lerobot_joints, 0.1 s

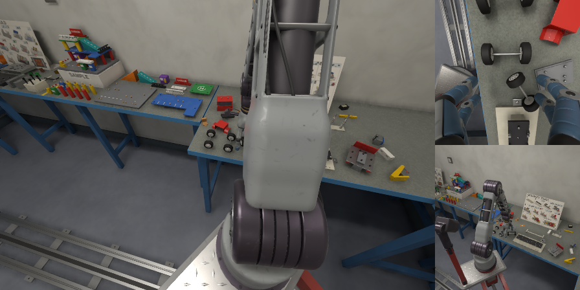R joints 49 32 126 1 21 10, 557 -329 860, 0 0 -100, 50 -86 0, 100, tips 18 -58 146, 18 58 147, -18 58 147, -18 -58 147. Torso joints 429. Base. Camera 259 133 1400, 48 -48 -73, -71 -70 0
{"j1.pos": 49.3, "j2.pos": 32.2, "j3.pos": 126.4, "j4.pos": 0.6, "j5.pos": 21.3, "j6.pos": 9.8, "grip.pos": 79, "thumb_x.pos": 18.4, "thumb_y.pos": -58.1, "thumb_z.pos": 146.1, "index_x.pos": 18.4, "index_y.pos": 57.7, "index_z.pos": 146.6, "middle_x.pos": -18.4, "middle_y.pos": 57.7, "middle_z.pos": 146.8, "ring_x.pos": -18.4, "ring_y.pos": -58.2, "ring_z.pos": 146.7, "t1.pos": 429.3, "forward.pos": 0.0, "left.pos": 0.0, "turn_left.pos": 0.0}

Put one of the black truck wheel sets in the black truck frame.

{"j1.pos": 47.8, "j2.pos": 30.0, "j3.pos": 125.9, "j4.pos": 0.5, "j5.pos": 24.0, "j6.pos": 11.4, "grip.pos": 79, "thumb_x.pos": 18.4, "thumb_y.pos": -58.3, "thumb_z.pos": 146.1, "index_x.pos": 18.4, "index_y.pos": 57.6, "index_z.pos": 146.4, "middle_x.pos": -18.4, "middle_y.pos": 57.6, "middle_z.pos": 146.6, "ring_x.pos": -18.4, "ring_y.pos": -58.6, "ring_z.pos": 146.6, "t1.pos": 429.4, "forward.pos": 0.0, "left.pos": -0.1, "turn_left.pos": 0.0}
